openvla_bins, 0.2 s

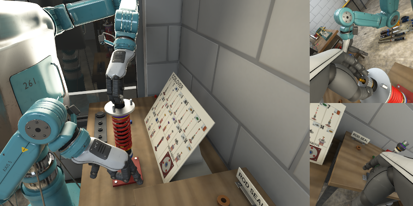R -94 183 491, 2 78 62, 99 8 -14, 72, tips 15 -12 123, 16 105 124, 6 44 74. L -110 -19 608, 0 86 51, 12 -50 86, 24, tips 15 -25 125, 24 -64 126, 6 -64 126. Base. Camera 1329, 0 -86 -51

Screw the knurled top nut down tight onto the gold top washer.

128 128 128 128 128 128 190 128 128 128 128 128 128 128 128 128 128 128 128 128 128 128 14 129 113 124 127 133 126 127 134 125 128 128 128
